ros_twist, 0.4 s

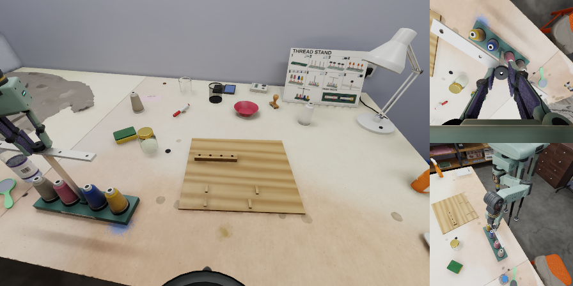R 638 364 1038, 0 0 -100, -29 96 0, 26. Base. Camera 238 -13 1347, 73 -11 -67, -15 -99 0

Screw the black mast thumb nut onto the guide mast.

twist: {linear: {x: 0.000, y: 0.000, z: 0.000}, angular: {x: 0.00, y: 0.00, z: -0.05}}
gripper: {position: 0.000}
cmd_vel: {linear: {x: 0.000, y: 0.000}, angular: {z: 0.000}}
